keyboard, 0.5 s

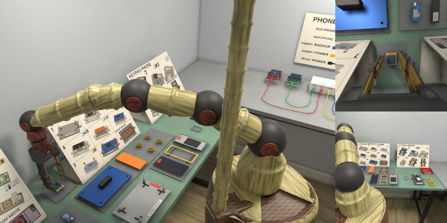R -451 846 830, 14 99 -8, -51 0 -86, 49. Base. Camera 1749, 0 53 85, 100 0 0

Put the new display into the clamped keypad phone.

> a1 f4
